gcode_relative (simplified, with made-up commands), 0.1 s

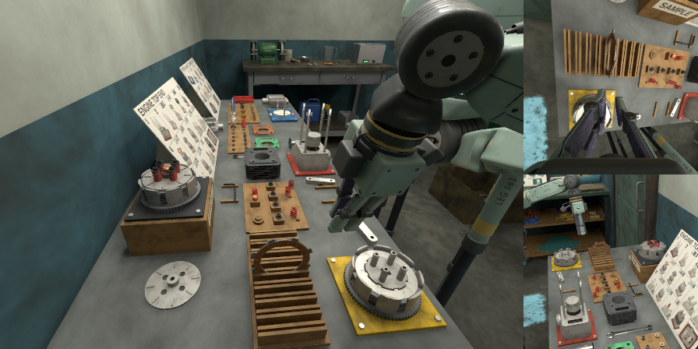R 608 -24 180, -7 -25 -96, -50 -83 26, 15. Base. Camera 903 116 431, -58 -64 -51, -75 67 1

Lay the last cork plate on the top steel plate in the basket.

G91 G1 X13.5 Y-15.3 Z-2.7 A3.6 B-1.1 C-1.4 S15.0
